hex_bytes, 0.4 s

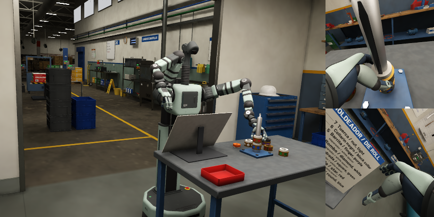R 34 251 1618, 0 100 0, 49 0 -87, 81, tips 13 -10 103, 18 89 104, 3 90 105, -11 90 102. L 638 447 1715, -31 80 -52, -85 1 52, 52, tips 13 -6 105, 20 -70 106, 5 -72 105, -8 -36 47. Base. Camera 546, 1 16 99, 100 -5 0

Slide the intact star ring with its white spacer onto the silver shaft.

8008008008008008000008008008008008008008008008008008008007DB8018328008008006337DA9AF85A81074281780073582E800800800800800800
